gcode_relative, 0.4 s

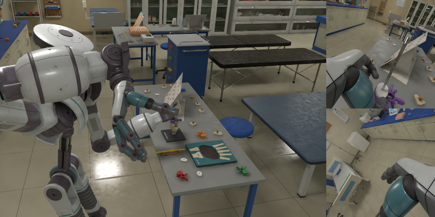R 426 -595 817, 85 -39 -35, -51 -74 -43, 119, tips 21 -14 152, 30 130 154, 6 130 155. L 498 646 159, 54 49 -68, 69 -73 2, 32, tips 24 -22 135, 24 -94 137, 9 -54 93. Base. Camera 444 -1223 1210, -1 89 -46, 100 2 3

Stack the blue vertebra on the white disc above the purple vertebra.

T2 G91 G1 X-17.6 Y-17.3 Z13.6 A0.0 B0.0 C0.0 S32.8
T2 M100 (thumb) -0.5 0.3 1.5
T2 M100 (index) -0.6 0.6 1.6
